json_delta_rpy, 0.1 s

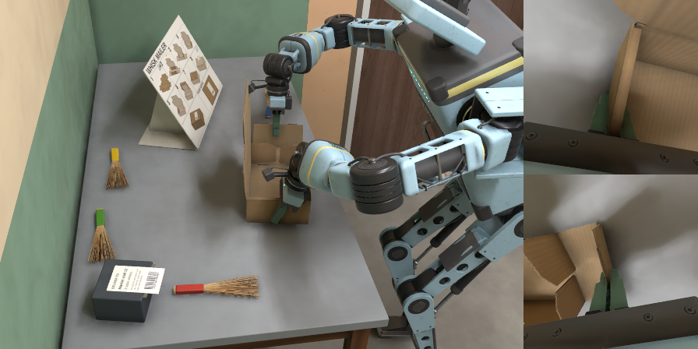R 498 -244 56, 2 25 -97, -10 -96 -25, 2. L 533 115 21, 38 -3 -92, -10 -100 -1, 9. Base. Camera 691 1309 1062, -8 -80 -60, -100 8 2

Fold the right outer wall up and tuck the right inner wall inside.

{"right": {"position": {"x": 0.8, "y": 3.1, "z": 7.1}, "rotation": {"roll": -1.8, "pitch": 0.1, "yaw": 0.0}, "grip": 0.04}, "left": {"grip": 0.07}}
